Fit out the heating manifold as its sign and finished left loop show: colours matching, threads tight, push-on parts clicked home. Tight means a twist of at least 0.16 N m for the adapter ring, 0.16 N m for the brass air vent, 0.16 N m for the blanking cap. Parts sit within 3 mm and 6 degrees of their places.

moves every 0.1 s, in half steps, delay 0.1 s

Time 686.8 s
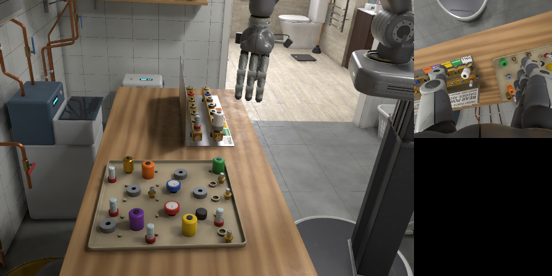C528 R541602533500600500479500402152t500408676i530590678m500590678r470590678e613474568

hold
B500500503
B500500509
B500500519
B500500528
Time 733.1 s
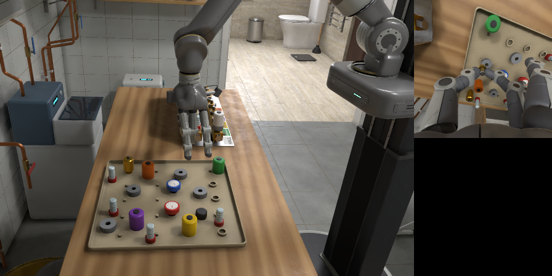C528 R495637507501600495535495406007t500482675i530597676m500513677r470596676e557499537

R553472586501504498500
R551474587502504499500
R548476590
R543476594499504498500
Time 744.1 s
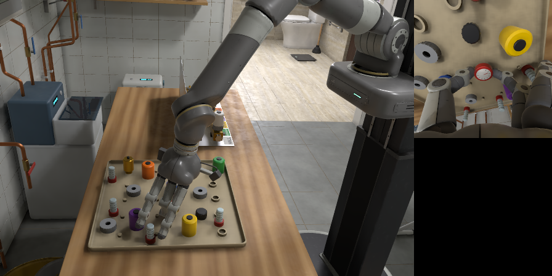C528 R487661453484599503463497407035t500471675i530616664m500529677r470617663e556522489

R508466520500494500500i500496503r500492505
R515458542500490500500i500499501r500492505
R519454570499488498500r500492505
R525458589499486498500r500492505
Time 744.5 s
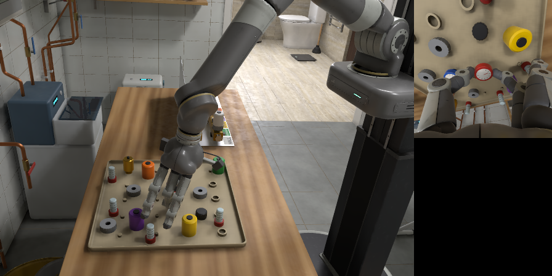C528 R488654457484599502467497406035t500471675i530608670m500529677r470607670e558514493

R526464599500484500500r500492504
R524468599500484500500
R524470599501486498500r500496502
R523472604501486498500r500497501
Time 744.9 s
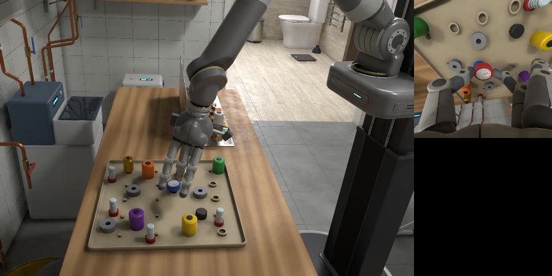C528 R493646477483599500479496402035t500471675i530608670m500529677r470598675e560501508

R525472603499484498500
R523474604500484500500
R520474602502484499500
R518476603501486498500
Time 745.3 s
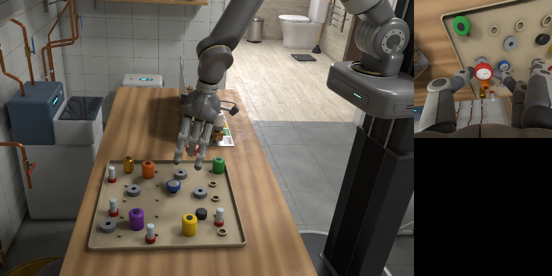C528 R499639500483599498491496401035t500471675i530608670m500529677r470595676e564492525

R517480606499486498500
R516482608499484498500
R511482607500484500500
R509484606500486500500
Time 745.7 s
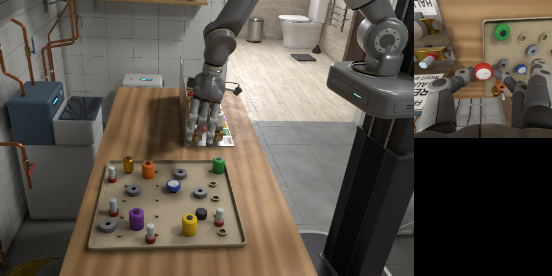C528 R502635523484599496503496400035t500471675i530608670m500529677r470595676e569487543

R507486607500486500500
R504488610502486499500
R501490608501488498500
R499492607499492498500
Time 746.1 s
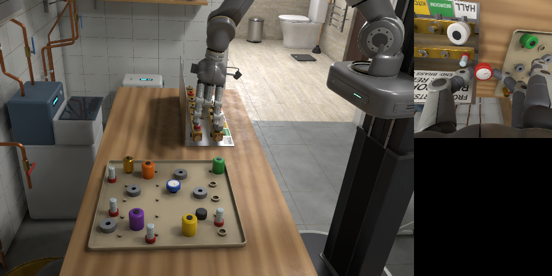C528 R504631547485599495514497401035t500471675i530608670m500529677r470595676e575486560

R495494608
R493496609
R490498607
R490502605
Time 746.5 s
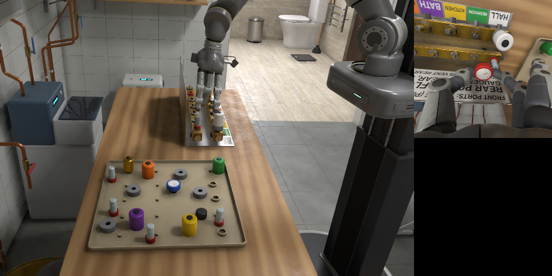C528 R503630571486599494518496402035t500471675i530608670m500529677r470595676e580489574

R488502606
R486502607
R484504607
R484506607
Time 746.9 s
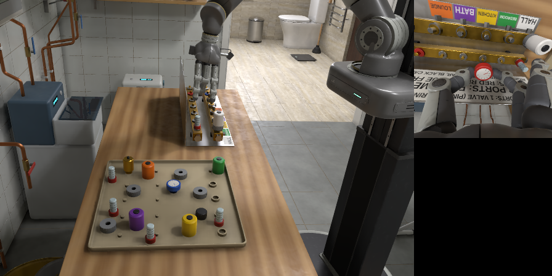C528 R500630594486599493518496402035t500471675i530608670m500529677r470595676e582495586

R484508605
R484512605
R483518603
R482522601502500501500
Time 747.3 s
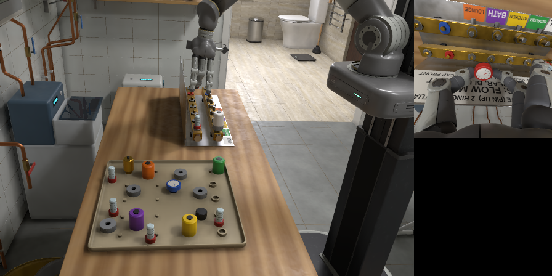C528 R496632618486599493518496402035t500471675i530608670m500529677r470595676e581505596

R483530589
R484534572
R489534545
R492530523
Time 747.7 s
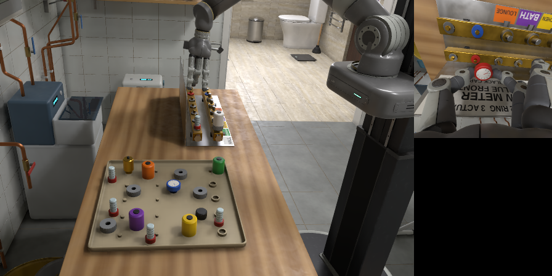C528 R493638637486599494518496402035t500471675i530608670m500529677r470595676e578519604

R494516508
R498504501
hold
hold
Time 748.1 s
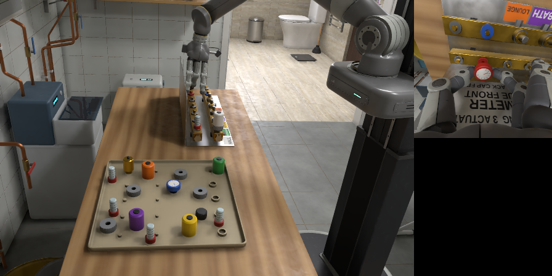C528 R491643641486599494518497402035t500471675i530608670m500529677r470595676e577523605

R500500500
R498504501498500501500
R498508501
R498510501
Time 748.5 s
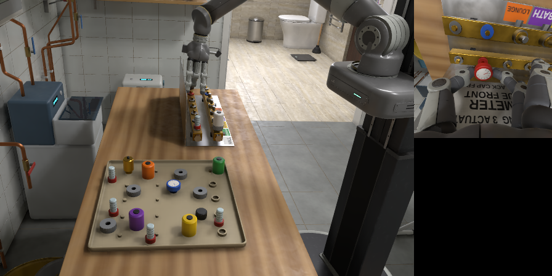C528 R491643641485599494518496402035t500471675i530608670m500529677r470595676e577524605

R498510501499500502500
R499512498
R502512499
R500510500
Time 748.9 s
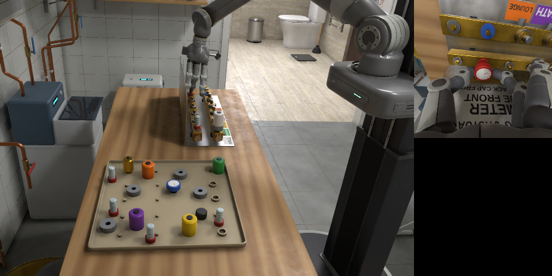C528 R491645641484598493518496402035t500471675i530608670m500529677r470595676e577526606

hold
hold
R500516500
R500530500t500527489m500458480
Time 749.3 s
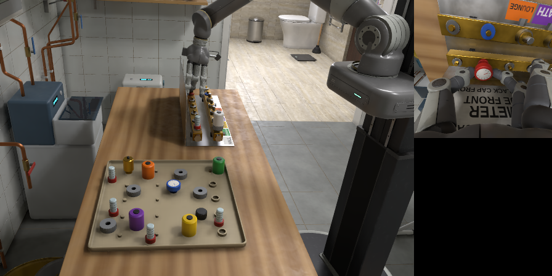C528 R491646641484598493518496402035t500471675i530608670m500529677r470595676e576526607

R502536499t500528489m500457480
R502538499t500528489
R501538498
hold
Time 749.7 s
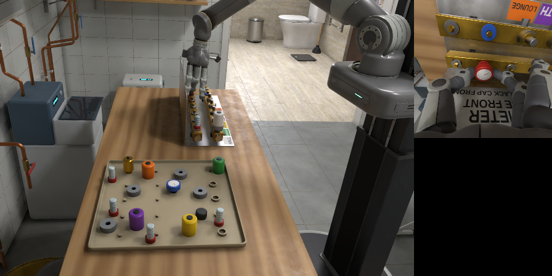C528 R491649641484598493518496402034t500473674i530608670m500530677r470595676e576528607

R501520498
R501508498
R499502498
R499496498
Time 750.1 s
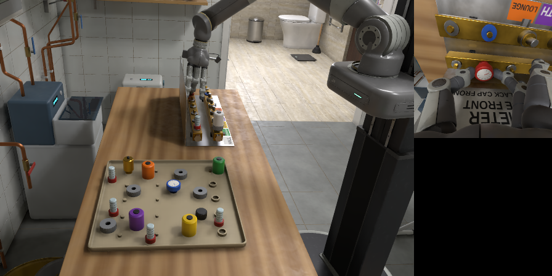C528 R491649641484598493518496402035t500472675i530608670m500530677r470595676e576528607

R499494498
hold
hold
Rt500515495m500477493
R499494498t500501500m500499500
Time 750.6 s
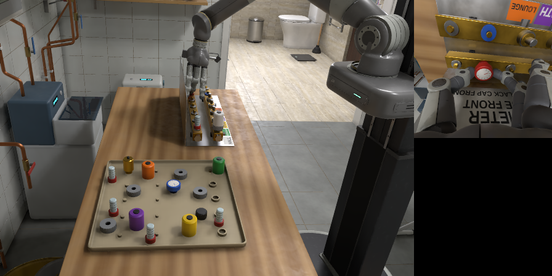C528 R491648641484599493518496402035t500472675i530608670m500530677r470595676e576527607

Rt500499500m500501500
Rt500498500m500502500
Rt500497499m500503499
hold
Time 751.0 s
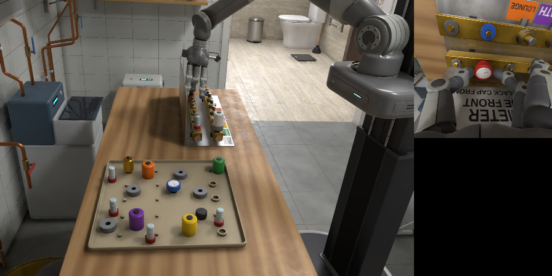C528 R491648641484598493518496402041t500469676i530608670m500532678r470595676e576527607

Rm500501500
R502500501t500497500i500503498r500505497
R503500503t500497501i500509493r500517491
R505500503t500497501i500512491m500501501r500520488
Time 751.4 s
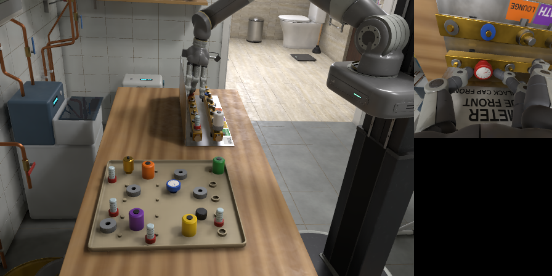C528 R491648641484598493518496402045t500466675i530610669m500534677r470598674e576527607

Rr500516490
Rt500498500i500509493r500512491
Rr500509494
Rt500499500i500505496r500507495
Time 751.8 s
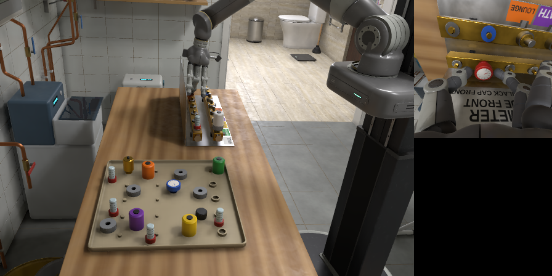C528 R492648641484598493518496402048t500464676i530621661m500535678r470618662e577527607

R500496500t500493500m500506500r500504497
R500488500
R503472491i500502498r500501499
R511456474
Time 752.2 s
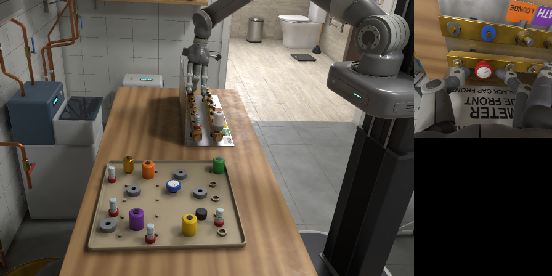C528 R492646641484598493518496402058t500458676i530623659m500540678r470624658e577526607

R520444450
R528442427
R530446414499500498500r500502498
R532450411499504498500
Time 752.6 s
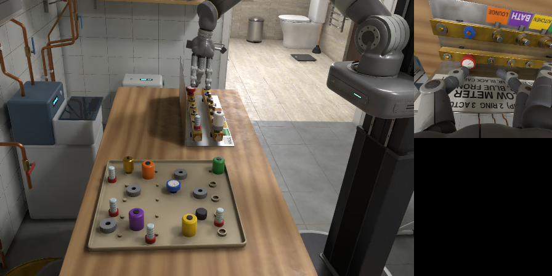C528 R496634629484598493518496402061t500457676i530623659m500541678r470623658e582512602

R530456418499514498500
R526462425499526496500
R523466430499534496500
R522468433499538496500
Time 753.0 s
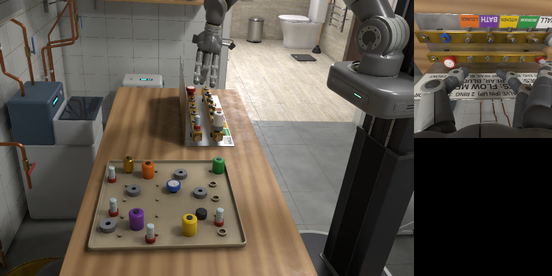C528 R503625611484599496504496400061t500457676i530623659m500541678r470623659e586496591

R522468433499538496500
R521470431499536496500
R518474428499536496500
R515478426499536496500
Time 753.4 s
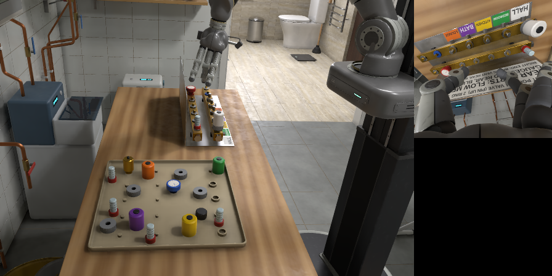C528 R507618596485599500475496403061t500457676i530623659m500541678r470623659e588485577

R513482425499536496500
R511486424499536496500
R506490423499538496500
R502496422499538496500
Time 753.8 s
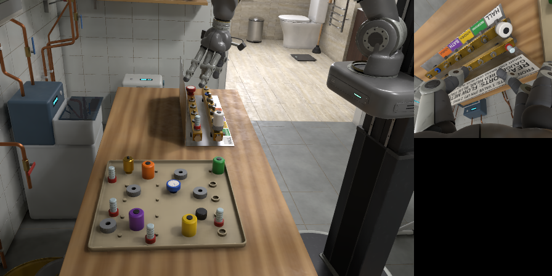C528 R510614580488599503449497414061t500457676i530623659m500541678r470623659e589478563

R499502421497536497500
R497506421498536499500
R494510425499538498500
R488514424497536497500
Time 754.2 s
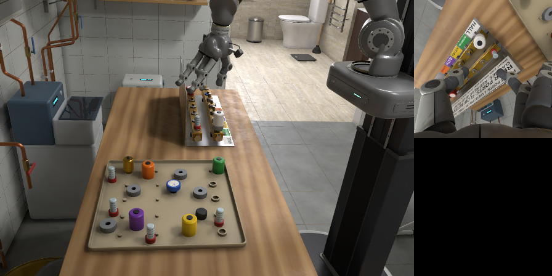C528 R510615562491599505426497433061t500457676i530623659m500541678r470623659e587476552

R484518425497536497500
R483522430498536499500
R483528430498536499500
R479530431498538499500
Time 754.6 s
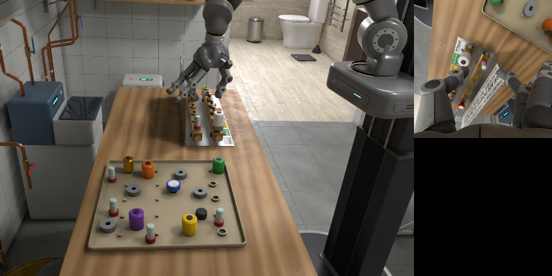C528 R507619546494600505410497456061t500457676i530623659m500541678r470623659e580479544

R478532434498538499500
R476534434498536501500
R477536436498536501500
R477538436496536501500
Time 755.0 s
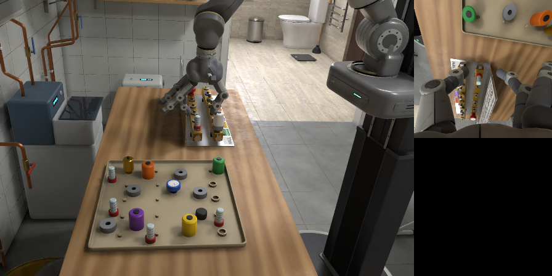C528 R502627532497600505401498483061t500457676i530623659m500541678r470623659e572484535

R475540439496536501500
R475540439498536501500
R478540440498536501500
R478542440496536501500
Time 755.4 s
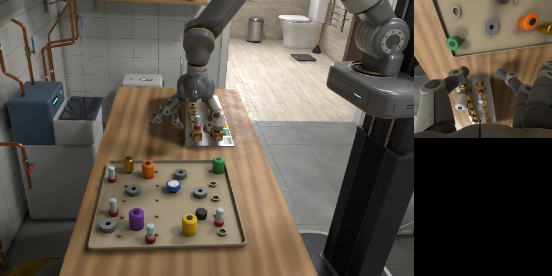C528 R497636518499600504401498512061t500457676i530623659m500541678r470623659e564492525

R478544442496538501500
R479546444496538501500
R480550448497536503500
R484554453499534502500
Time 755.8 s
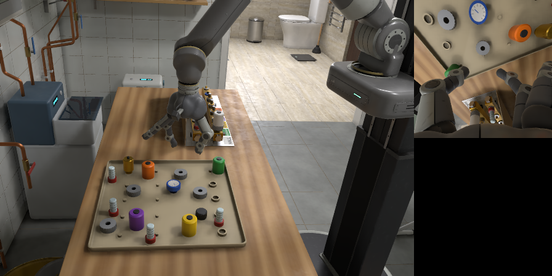C528 R492646505499600502408499540061t500457676i530623659m500541678r470623659e557501516

R489552464499530502500
R493544477497524503500
R497528490498516501500
R500510500498506501500
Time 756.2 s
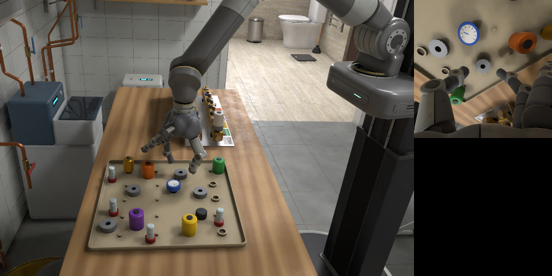C528 R490656498499600501419498559061t500457676i530623659m500541678r470623659e553510509

hold
hold
R499500498
R499506498t500505500i500502498m500495500r500502498
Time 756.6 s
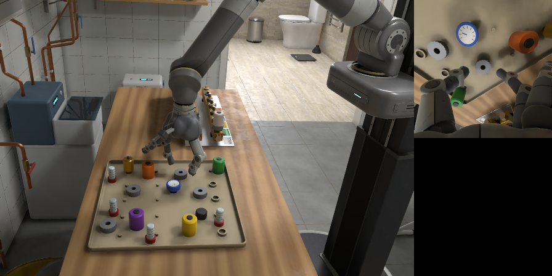C528 R490657498499600501420499560061t500457676i530623659m500541678r470623659e552511509

R500514500
R501520502m500495500
R499522502t500505500m500495500
R501520502t500505500m500495500
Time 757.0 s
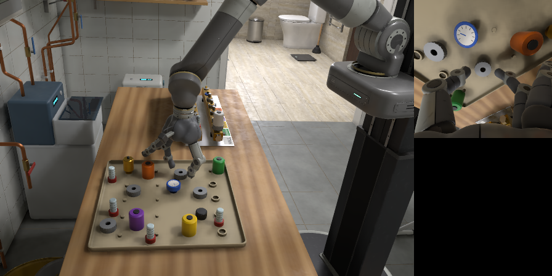C528 R490660498499600501420499560052t500461676i530622659m500536678r470622660e551513508

R500512500m500495500
R500506500t500505500m500495500
Rt500505500m500495500
Rm500495500
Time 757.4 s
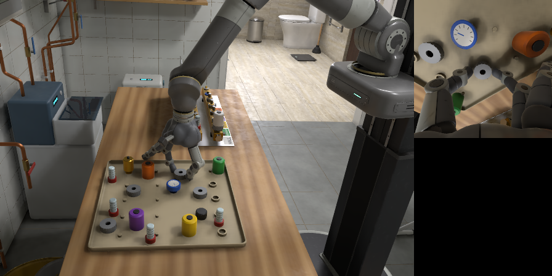C528 R490663498499600501420499560040t500466676i530622659m500530678r470622660e550515508

Rt500505500m500495500
Rt500502500m500496499
Rt500506499i500499500m500490497r500499500
Rt500510497i500496504m500484494r500496503
Rt500511496i500493506m500483494r500493506
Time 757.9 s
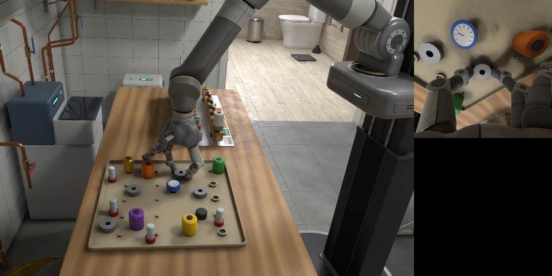C528 R490663498499600501420499560035t500468676i530619662m500527678r470619662e550515508

Rt500513496i500493505m500483494r500494504
R498502499i500493505m500483495r500495503
R497502497i500493505r500496503
Ri500493505r500492505
